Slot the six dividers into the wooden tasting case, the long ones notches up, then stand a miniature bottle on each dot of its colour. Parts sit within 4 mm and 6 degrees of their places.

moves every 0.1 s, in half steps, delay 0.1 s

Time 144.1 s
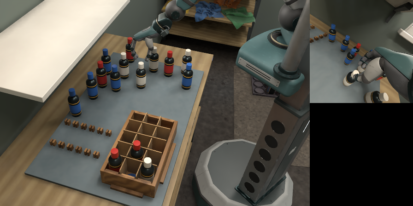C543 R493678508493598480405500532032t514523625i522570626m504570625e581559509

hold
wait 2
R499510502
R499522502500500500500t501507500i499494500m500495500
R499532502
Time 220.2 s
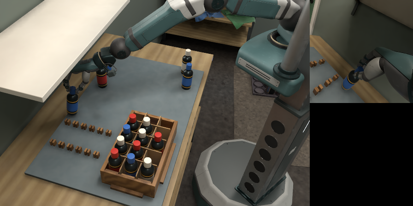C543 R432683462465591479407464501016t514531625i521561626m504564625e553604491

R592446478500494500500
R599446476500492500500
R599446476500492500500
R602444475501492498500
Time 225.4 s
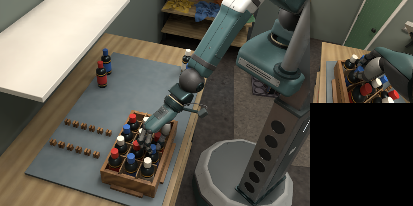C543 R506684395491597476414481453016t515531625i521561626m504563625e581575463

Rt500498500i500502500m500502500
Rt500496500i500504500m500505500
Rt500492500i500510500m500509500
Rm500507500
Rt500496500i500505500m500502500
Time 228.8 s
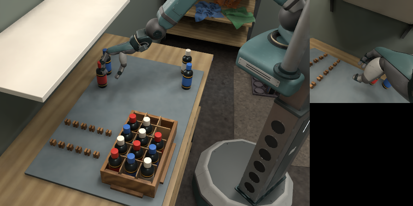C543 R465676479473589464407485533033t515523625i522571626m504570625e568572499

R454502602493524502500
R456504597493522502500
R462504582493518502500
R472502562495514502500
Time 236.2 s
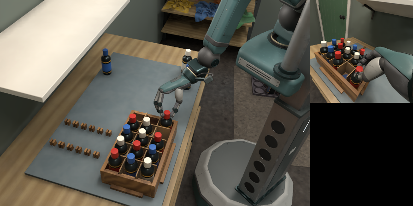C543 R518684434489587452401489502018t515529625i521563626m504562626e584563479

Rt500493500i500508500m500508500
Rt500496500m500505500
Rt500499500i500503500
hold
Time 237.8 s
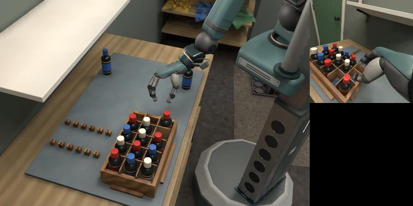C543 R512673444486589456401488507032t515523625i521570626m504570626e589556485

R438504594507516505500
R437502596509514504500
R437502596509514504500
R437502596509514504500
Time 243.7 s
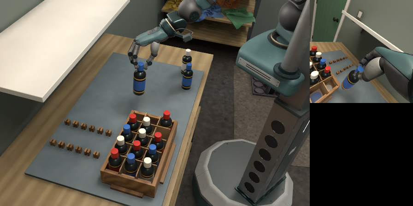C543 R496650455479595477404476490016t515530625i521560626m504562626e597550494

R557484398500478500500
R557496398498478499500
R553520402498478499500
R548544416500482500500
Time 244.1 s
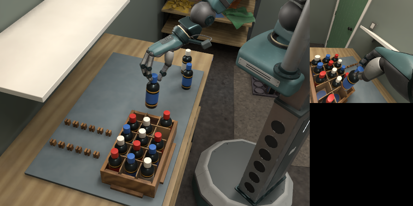C543 R506646437482595474406476476016t515530625i521560626m504562626e602548490

R533560442500488500500
R518560470498494499500
R507546488
R503526497
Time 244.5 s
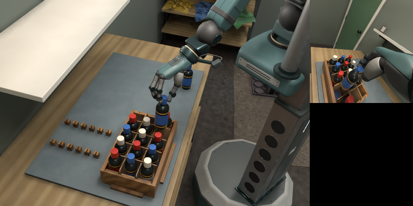C543 R514657422485595472409476466016t516530625i521560626m504562626e598552483

R503510499
hold
R500498500
hold
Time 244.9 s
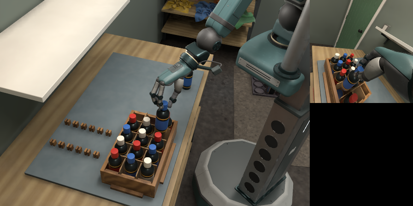C543 R514661421485595472409476466016t516530625i521561626m504562626e596553481

Rt500509497i500493498m500497499
hold
hold
R500504500503498497500
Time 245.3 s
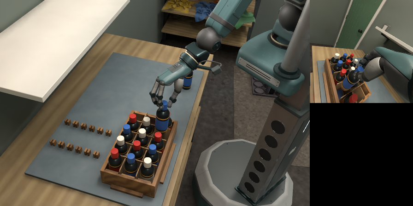C543 R514661421485595472409476466016t515530625i521560626m504562626e596553481

R499514497507498494500
R499532497505498493500
R500552500504500495500
R500564500
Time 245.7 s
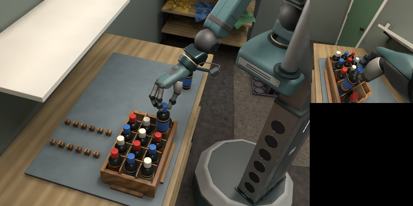C543 R514664421489596475409480464016t515530624i522560626m504562626e594555480

R500566500
R500560500
R501550503
R501536503
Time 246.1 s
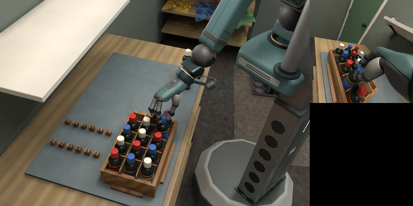C543 R514678421490596476409481464016t515530624i522560626m504562626e587562475

R502526501
R500514500
hold
hold
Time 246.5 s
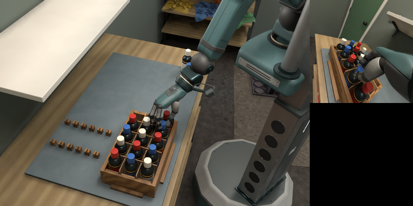C543 R514684421490596475409481464016t515530624i522560626m504562626e584565473

hold
Rt501507498i499496498m500498499
Rt500502500i500499500m500499500
Rt500499500i500501500m500501500
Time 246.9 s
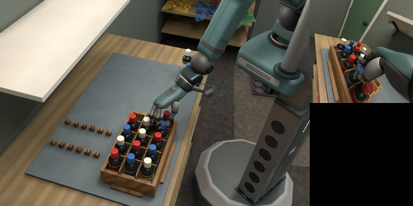C543 R514684421490596475409481464016t515529624i521560626m504562626e584565473

Rt500497500i500503500m500504500
Rt500495500i500505500m500506500
Rt500492499i500512499m500508499
Rt500494500i500509500m500506500
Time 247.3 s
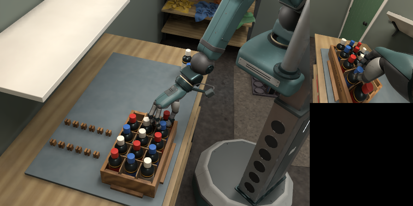C543 R514684421490596475409481464025t515525625i521564626m504566626e584565473

Rt500499500i500505500
hold
hold
Rm501500500
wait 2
R500482500
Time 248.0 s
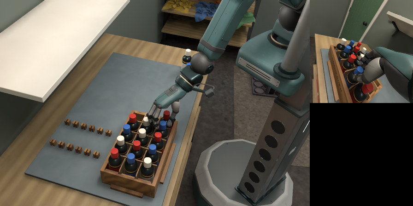C543 R514684421490596475409481464033t515523625i521571626m504571626e584565473

R502466505
R509456527501504498500
R515460555500510494500
R520472583502516490500
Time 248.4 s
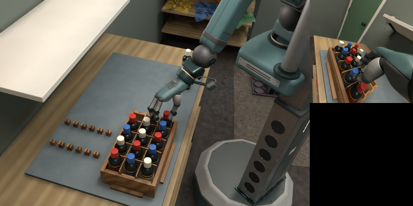C543 R515677424490597476408482466033t515523625i521571626m504571626e587561476

R525486602502520488500
R526494611501524487500
R527496613501524487500
R527496613501526487500
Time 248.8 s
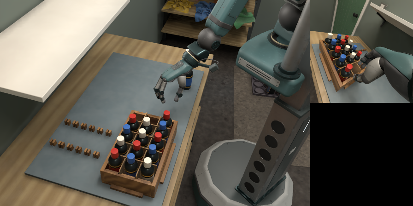C543 R521674445494597477403490480033t515523625i521571626m504571626e593554486

R527496613501526487500
R526498615501528485500
R526500615501530485500
R525500617501532487500
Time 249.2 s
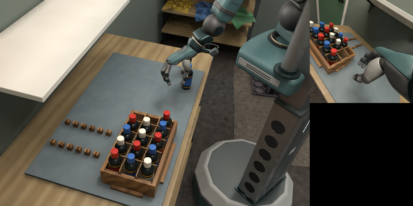C543 R527674468499597478400499500033t515523625i521571626m504571626e599549495

R525502617501532487500
R525504617499534487500
R525506617498536489500
R527506620498538489500
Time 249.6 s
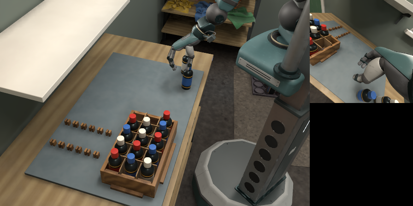C543 R533674490502597476403508523033t515523625i521571626m504571626e605546503

R527506618498538489500
R526506615498538489500
R526506615498538489500
R527506613496538488500
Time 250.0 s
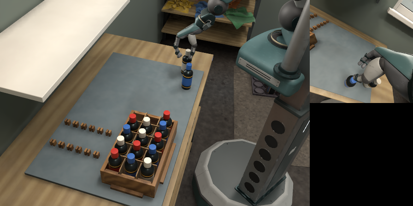C543 R539675512503596473414516548033t515523625i521571626m504571626e608545509

R526506609495536490500
R522506592497530492500
R519506574498524495500
R512508547499514497500
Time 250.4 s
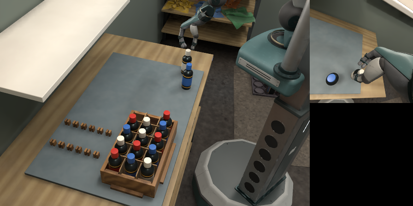C543 R543676531502595469429523566033t515523625i521571626m504571626e608545515

R506512524501506498500
hold
hold
hold
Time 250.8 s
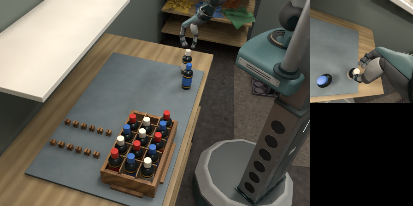C543 R544678535502595468432524569033t515523625i521571626m504571626e607546517

hold
hold
R500510500
R500522500t500506500i500493500m500494500
R500530500
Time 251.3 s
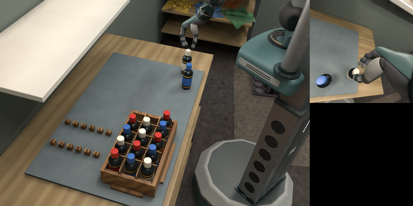C543 R545679535502595469432524569033t515523625i521571626m504571626e606546518

R499534502i500492500m500494500
R500532500t500505500i500492500m500494500
R500526500t500504500i500492500m500494500
R500514500t500500499i500497499m500494500
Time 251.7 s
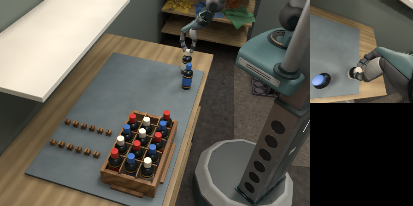C543 R545685535502595469432524569020t515528625i522563626m505564626e600549520

R502506501t500505498i499495498m500499499
Rt501510498i499495498
Rt501513497i499494498m500500498
Rm500499499
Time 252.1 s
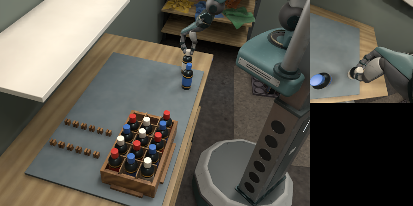C543 R545687536502595469432524569018t515527624i521559626m504561625e598550521

Rt501510498m500498499
Rt501509498
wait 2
R499486497
R493470491500496500500
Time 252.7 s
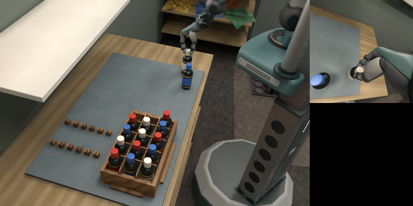C543 R545687535502595469432524569017t515529625i521560626m504562625e598550521

R472460468500488500500
R451456444500480500500
R436454428500476500500
R432452420500474500500
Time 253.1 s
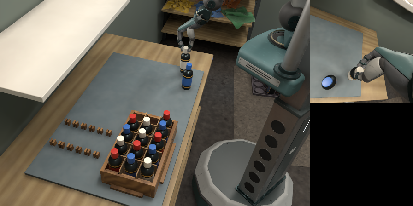C543 R539680530504595469426524563017t515529625i521560626m504562625e602547517

R431450418500476500500
R432452416500476500500
R433456414500476500500
R434458410500478500500
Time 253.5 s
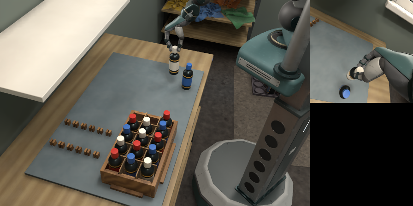C543 R525670514510595470416524549017t514529624i521560626m504562625e603547511

R439464403499478502500
R445470399499478502500
R450480397500478500500
R451486393500478500500
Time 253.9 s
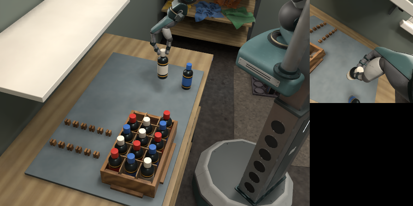C543 R513663496515595473409524535017t514529624i521560626m504562625e599548505

R457492389499480502500
R462496389499480502500
R464498387500480500500
R463500389500480500500
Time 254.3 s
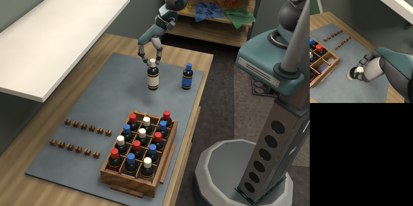C543 R503661474519595475405524520017t514529624i521560626m504562625e592552498

R463500389499482502500
R466500395499484502500
R473498410499488502500
R479500432499490502500
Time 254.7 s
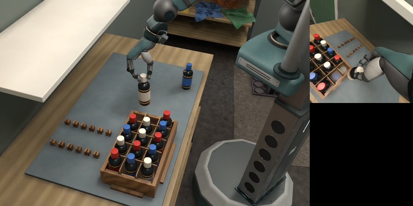C543 R495661452522595478403524507017t514529624i521560626m504562625e584559489

R488502459
R495504481500498500500
R498502493
hold
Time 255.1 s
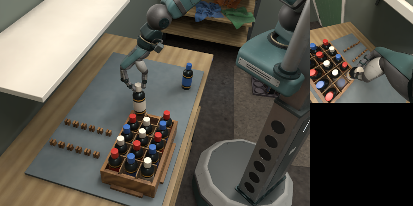C543 R492661442523595479403524502017t514529624i521560626m504562625e580563485

hold
hold
hold
hold
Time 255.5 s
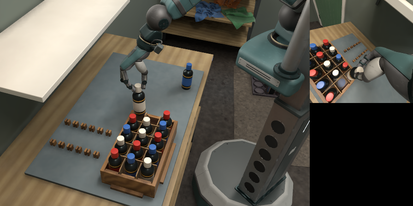C543 R492661442524595479403524502017t514529624i521560626m504562625e580563485

hold
R500500500501496503500
R501502498500494504500
R501506498502490507500
